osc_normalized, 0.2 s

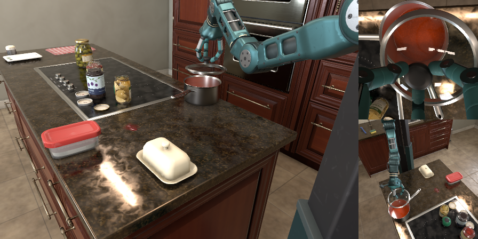R 665 307 215, 21 10 -97, -95 -22 -23, 32, tips 0 -24 152, 21 12 152, -22 13 152. Camera -445 298 478, 88 10 -46, 12 -99 2

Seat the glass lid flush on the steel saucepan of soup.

[0.198, 0.046, -0.120, -0.001, 0.001, 0.018, 0.77, 0.000, 0.000, 0.000, 0.000, 0.000, 0.000, 0.000, 0.000, 0.000]
